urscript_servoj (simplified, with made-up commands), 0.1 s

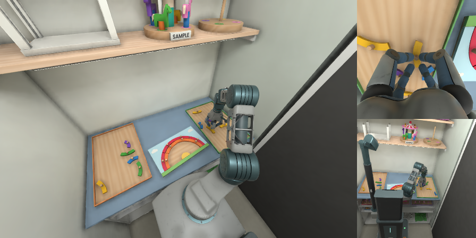R joints 83 -51 40 95 0 45 -84, 443 -385 61, -1 0 -100, 60 80 0, 24, tips 0 -21 157, 21 0 157, 0 22 158, -21 0 158. Torso joints 572. Base. Camera 12 127 785, 62 -30 -73, -44 -90 0
servoj([1.4411, -0.8926, 0.7064, 1.6538, -0.0016, 0.7882, -1.4684])
rq_move(217)
set_thumb([0.000, -0.021, 0.157])
set_index([0.021, 0.000, 0.157])
set_middle([0.000, 0.022, 0.158])
set_ring([-0.021, 0.000, 0.158])
set_torso([0.572])
set_base([0.000, 0.000, 0.0000])

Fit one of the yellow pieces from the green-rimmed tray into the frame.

servoj([1.4426, -0.8936, 0.7091, 1.6568, -0.0028, 0.7783, -1.4669])
set_thumb([0.000, -0.022, 0.157])
set_index([0.022, 0.000, 0.158])
set_middle([0.000, 0.021, 0.157])
set_ring([-0.021, 0.000, 0.157])
set_base([0.000, 0.000, 0.0002])
